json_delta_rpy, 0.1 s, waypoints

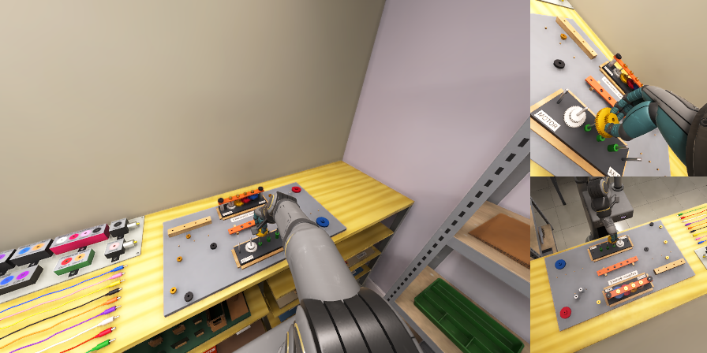R 412 -46 123, 0 0 -100, 100 2 0, 15, tips 14 24 104, 20 53 105, 5 51 106. Base. Camera 20 122 625, 76 -35 -55, -42 -91 0

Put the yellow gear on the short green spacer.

{"arm": {"position": {"x": -0.8, "y": 5.9, "z": -4.2}, "rotation": {"roll": 0.1, "pitch": 0.2, "yaw": -0.4}, "grip": 0.00, "thumb": {"thumb_x": -1.0, "thumb_y": 6.0, "thumb_z": -1.0}, "index": {"index_x": -0.6, "index_y": -2.9, "index_z": -0.9}, "middle": {"middle_x": 0.0, "middle_y": -5.0, "middle_z": -2.0}}, "base": {"forward": 0.5, "left": 0.4, "turn_left": -0.1}}
